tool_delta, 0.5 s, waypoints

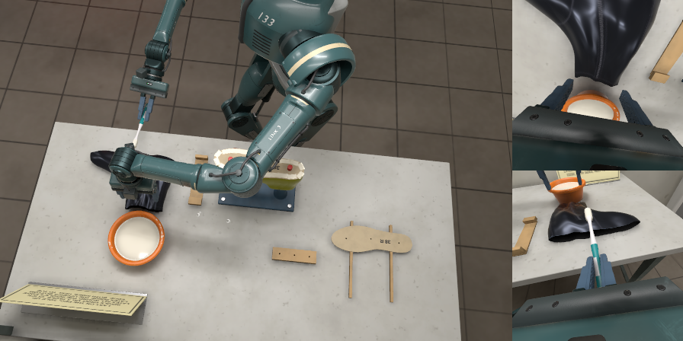R -309 1295 688, -22 49 -84, -98 -13 18, 12. L -287 1253 409, -1 100 -9, 100 0 -9, 85. Base. Camera 1346, 4 93 37, 100 -4 0

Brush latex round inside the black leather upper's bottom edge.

R487489497505512500488 L500500500 B500500500
